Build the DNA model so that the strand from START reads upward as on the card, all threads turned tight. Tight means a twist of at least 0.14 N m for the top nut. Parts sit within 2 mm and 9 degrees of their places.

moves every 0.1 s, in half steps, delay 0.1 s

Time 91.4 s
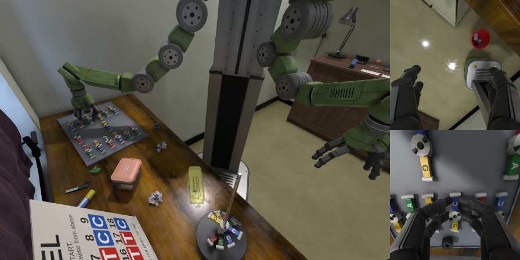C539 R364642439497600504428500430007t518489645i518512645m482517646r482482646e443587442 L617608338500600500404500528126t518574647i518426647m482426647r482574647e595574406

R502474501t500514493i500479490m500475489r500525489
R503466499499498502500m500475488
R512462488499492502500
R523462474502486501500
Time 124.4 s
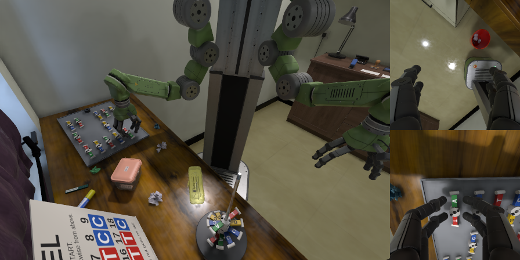C539 R424639411497600504429500430029t518477647i518523647m482523646r482477646e492596444 L617608338500600500404500528126t518574647i518426647m482426647r482574647e595574406

R499516502
R501508503
hold
hold
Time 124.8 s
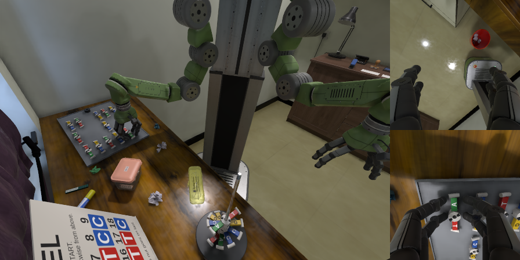C539 R424642411496600504429500430030t518477647i518523646m482523646r482477646e492597444 L617608338500600500404500528126t518574647i518426647m482426647r482574647e595574406

hold
Rt500503500i500497500m500498500r500502500
R502502501t500505500i500495500m500495500r500505500
Rt500505500
R501502503500498500500t500505500i500495500m500495500r500505500
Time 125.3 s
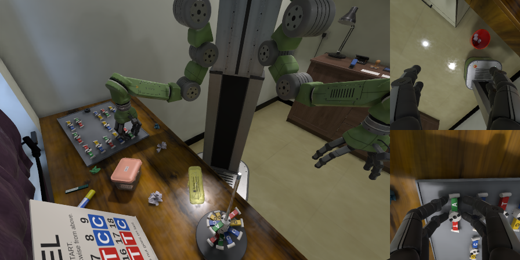C539 R424642411496600504429500430024t518481647i518520646m482520647r482480647e493597444 L617608338500600500404500528126t518574647i518426647m482426647r482574647e595574406

Rt500505500i500495500m500499500r500501500
Rt500505500r500499500
Rt500505500i500495500
Rt500501500i500499500m500498500r500502500
